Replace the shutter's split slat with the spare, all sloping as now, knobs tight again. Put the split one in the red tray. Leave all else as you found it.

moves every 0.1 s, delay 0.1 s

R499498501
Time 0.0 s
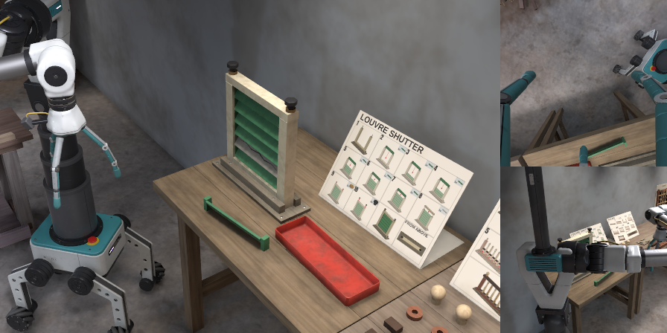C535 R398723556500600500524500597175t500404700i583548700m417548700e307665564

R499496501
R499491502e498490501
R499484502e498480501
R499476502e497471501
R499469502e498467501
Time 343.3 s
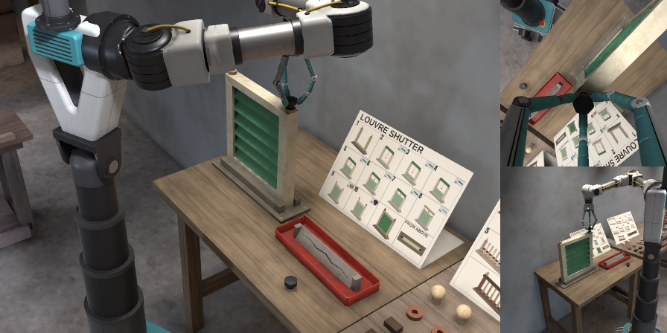C535 R530711634500600500575500566028t500480698i517510699m481510699e547623546

R499498499500573499500t500511497i484493495m515490495
R499497499500573500500t500512497i482492494m516490494e500498497
R499498499500573500500t500511497i484493495m515490495
R499498499500573500500e500498497
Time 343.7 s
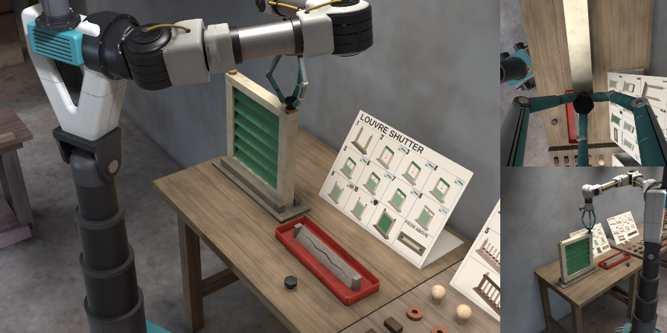C535 R530711634500600499599500490029t500479699i518510699m481510699e547622546

R498498499500561499500t500506499i492496498m508495498
R498498499500539499500t500501500i500500501m501500500
R498499499500506499500t500499500i501501500m499501500
R498499500500472500500t500499500i501501500
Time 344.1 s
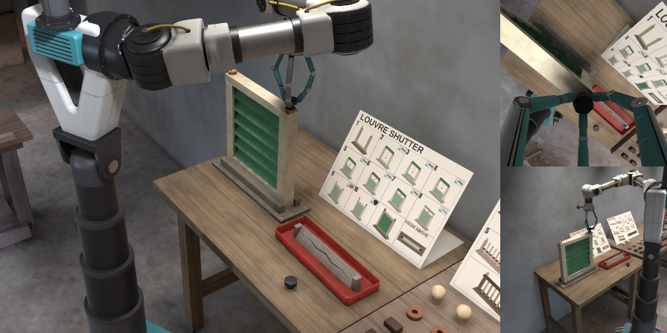C535 R530710634500600499569500428030t500478699i519510699m481511699e546622546

R498499500500447500500t500498499i501501499m498501499e500501499
R499499500500433500500t500497500i502501500m498501500
R498499499500428500500t500497500i503502500m497502500
R498499499500427500500t500498500i503502500e500501499
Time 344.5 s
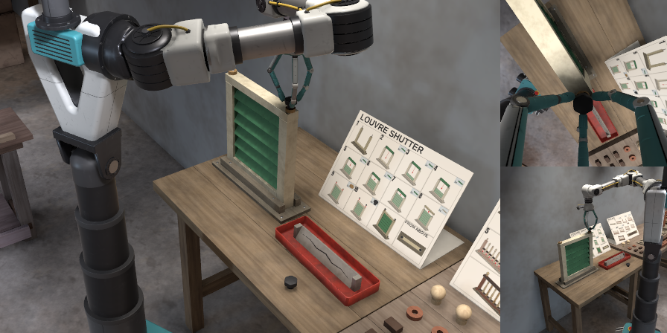C535 R530711634500600500593500464035t500476699i520511699m478512699e546622546

R498499499500427501500t500498500i503502500
R499499500500427501500m499501500
R498499500500427500500
R499499500500427500500t500499500e500501500
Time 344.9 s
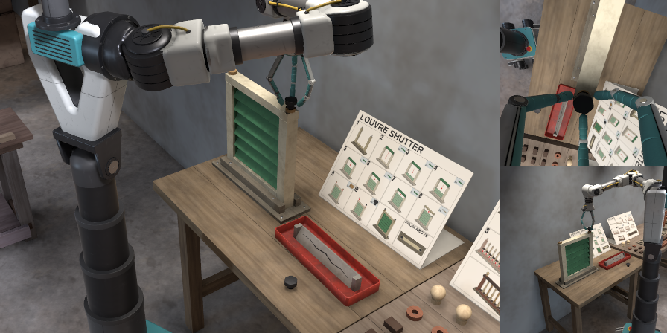C535 R530711634500600500589500545041t500473699i524513699m476513699e547622545

R498498499500427500500
R498498499500427500500
R498498499500427500500
R498499500500427500500e500501500
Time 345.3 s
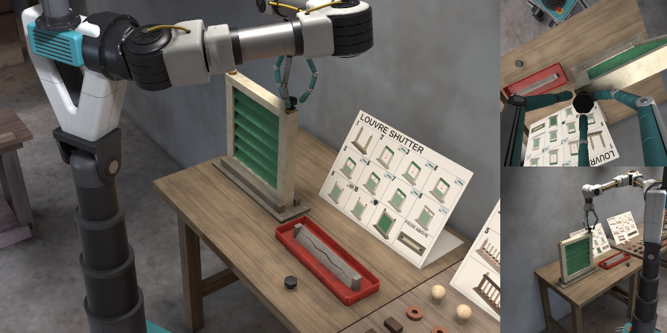C535 R530710634500600500527500596043t500472699i524514699m476514699e547623545

R498499500499427500500
R498499500500427500500
R498499500500427500500
R499499499500427500500e501504496
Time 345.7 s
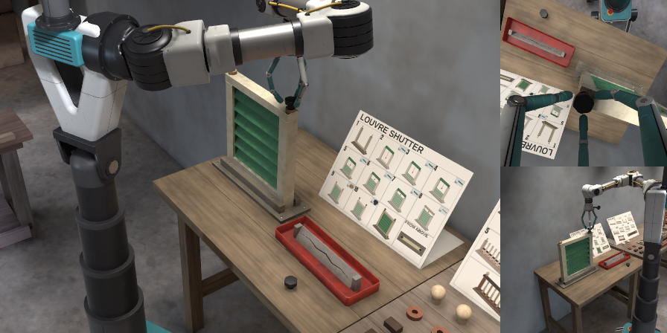C535 R530711634500600500447500585043t500472699i524514699m476514699e547623545

R499498500500427500500
R498499500500427500500e500500499
R498499500500427500500
R498499499500426500500
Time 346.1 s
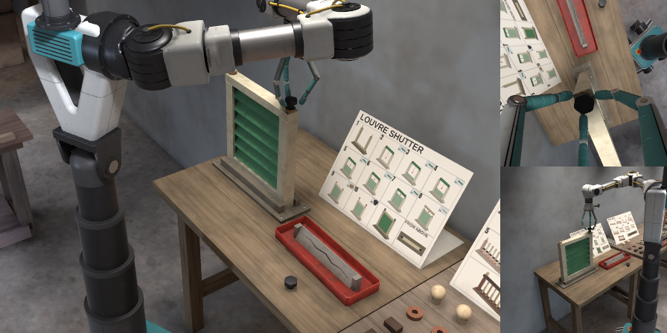C535 R530711634500600500402500518043t500472699i524514699m476514699e547624545

R498498499500426500500e500501499
R498499499500427500500
R498499500500427500500
R498499500500427500500e500501499
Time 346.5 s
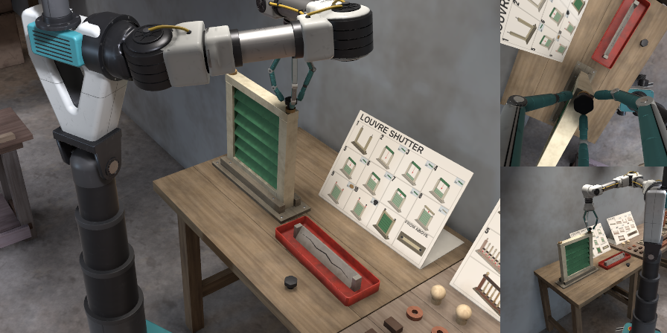C535 R530711634500600500421500439043t500472699i524514699m476514699e547624545

R499499500500427500500t500504500i496498500m504498500
R499498500500427500500
R498498499500439500500
R498499499500461500500t500503500i496498500m504498500
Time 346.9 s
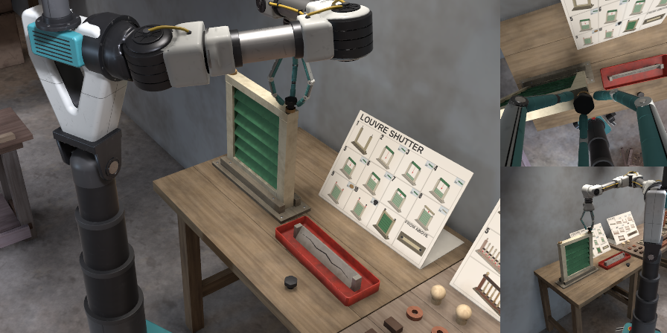C535 R530711634500600500492500400036t500475699i521512699m479512699e547625545

Rt500503500
Rt500503500i497498500m503498500
R499498500i496497499m504498499
Rt500509497i487492495m513493495
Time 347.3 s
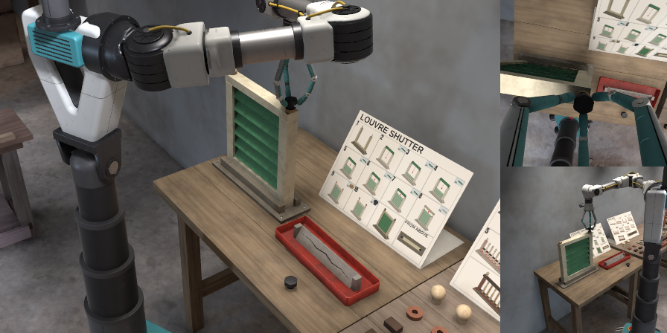C535 R530711634500600500525500403032t500478699i519512700m480511700e547626545

Rt500516494i478487491m522488491
R498499500500504500500t500518494i477486490m525487490
R498498500500523500500e500497498
R498498500500546500500
R499498500500563500500t500516495i477487491m523486491
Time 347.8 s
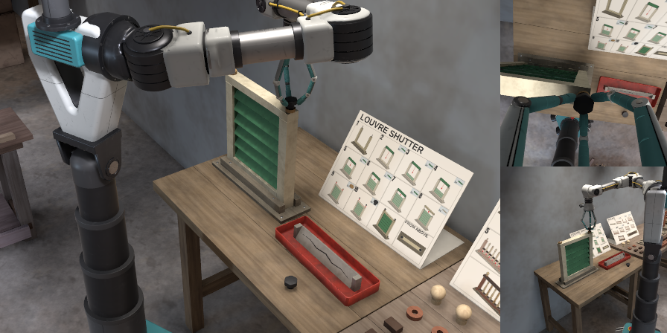C535 R530711634500600499519499402028t500480698i518510699m482511699e547626545

R499498500500570499500e500499499
R499498500500572499500
R498498500500573499500e500497498
R498498500500573499500
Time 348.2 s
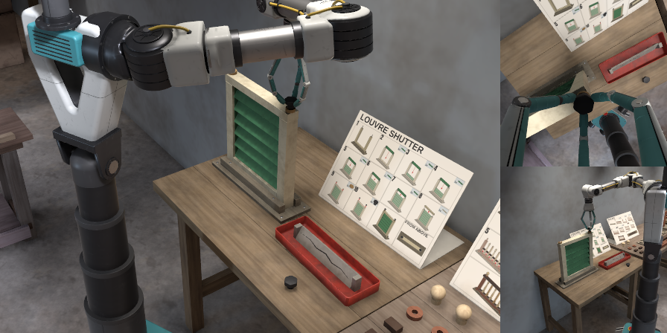C535 R530711634500600499448499415028t500480698i518510699m482511699e547625545

R498498500500573499500
R498498500500573499500e500499498
R499498500501573499500
R499498500501573499500
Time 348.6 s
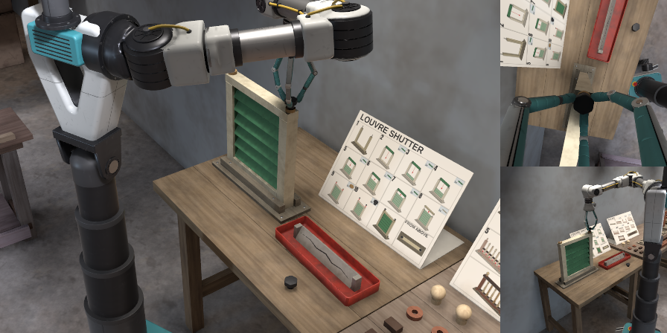C535 R530711634500600499402500481028t500479698i518510699m482511699e547624545

R499498500501574500500e500498497
R499498500500574500500i476488491m522485491
R499498500500574500500
R499498500500573500500e500499498
